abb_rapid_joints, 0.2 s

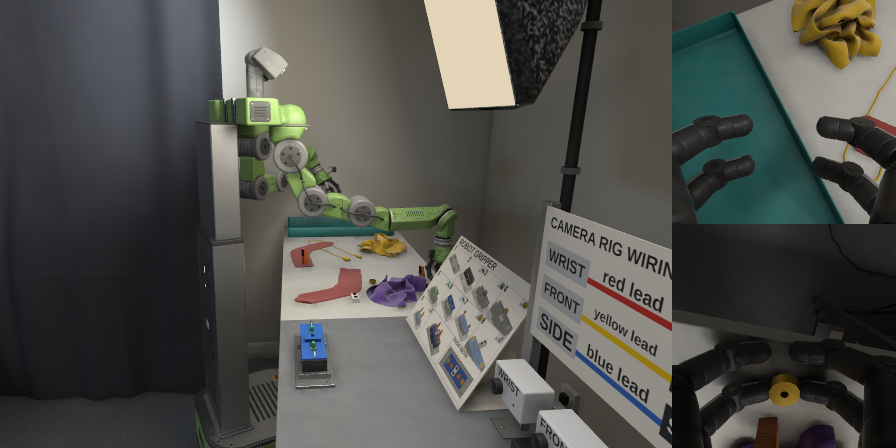R joints 20 25 39 27 36 -112 115, 594 -387 -2, 0 0 -100, -15 -99 0, 11, tips 18 -16 129, 18 11 128, -18 18 130, -18 -18 130. L joints 36 -5 85 33 88 -136 68, 541 356 190, 37 -44 -82, -76 -65 0, 46, tips 18 31 131, 18 -31 131, -18 -31 131, -18 31 131. Torso joints 703. Base. Camera -457 -1553 604, 45 86 -25, 89 -46 2
T_ROB_R: MoveAbsJ [20.2,25.4,39.3,27.0,36.3,-111.7,114.7], vmax, fine, tool0;
T_ROB_R: g_MoveTo 11.2;
T_ROB_R: Set_thumb [18.4,-16.1,128.7];
T_ROB_R: Set_index [18.4,11.2,127.7];
T_ROB_R: Set_middle [-18.4,18.0,130.3];
T_ROB_R: Set_ring [-18.4,-18.2,130.3];
T_ROB_L: MoveAbsJ [36.4,-4.8,85.3,32.9,87.6,-135.6,67.6], vmax, fine, tool0;
T_ROB_L: g_MoveTo 45.7;
T_ROB_L: Set_thumb [18.4,31.0,130.7];
T_ROB_L: Set_index [18.4,-30.6,130.5];
T_ROB_L: Set_middle [-18.4,-31.1,130.8];
T_ROB_L: Set_ring [-18.4,31.0,130.7];
Set_torso [703.1];
Set_base [0.0,0.0,0.0];

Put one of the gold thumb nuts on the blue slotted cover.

T_ROB_R: MoveAbsJ [20.2,25.4,39.5,27.0,36.4,-111.9,114.8], vmax, fine, tool0;
T_ROB_R: g_MoveTo 8.3;
T_ROB_R: Set_thumb [18.4,-15.8,128.5];
T_ROB_R: Set_index [18.4,8.9,126.6];
T_ROB_R: Set_middle [-18.4,8.6,126.3];
T_ROB_R: Set_ring [-18.4,-9.2,126.2];
T_ROB_L: MoveAbsJ [36.4,-4.6,85.2,32.7,87.8,-135.8,67.6], vmax, fine, tool0;
T_ROB_L: g_MoveTo 45.2;
T_ROB_L: Set_thumb [18.4,30.6,130.9];
T_ROB_L: Set_index [18.4,-29.2,130.5];
T_ROB_L: Set_middle [-18.4,-30.4,130.6];
T_ROB_L: Set_ring [-18.4,29.6,130.8];
Set_base [0.1,0.0,0.0];
